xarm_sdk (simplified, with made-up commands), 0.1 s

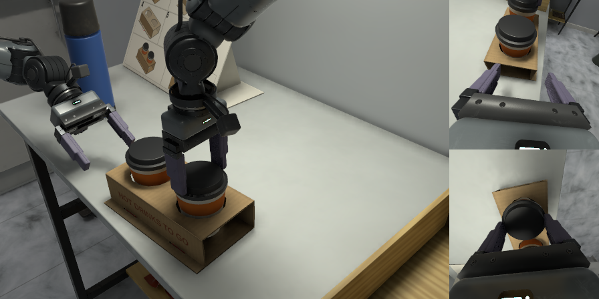R 214 -281 129, 0 0 -100, -100 -3 0, 80. L 176 -51 86, 3 -85 -53, -100 -4 0, 94. Base. Camera -165 -745 579, 57 60 -56, 71 -70 -3
right.set_servo_cartesian([214.3, -280.7, 129.1, 179.8, 0.0, -88.2])
right.set_gripper_position(723)
left.set_servo_cartesian([176.2, -51.0, 85.8, -179.9, -57.8, -87.9])
left.set_gripper_position(850)
base.move(0.0, 0.0, 0.0)

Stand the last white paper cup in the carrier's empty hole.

right.set_servo_cartesian([214.4, -280.8, 124.9, 179.8, 0.0, -88.2])
right.set_gripper_position(688)
left.set_servo_cartesian([176.2, -51.1, 85.8, -179.8, -57.8, -88.0])
base.move(-0.1, -0.1, 0.0)
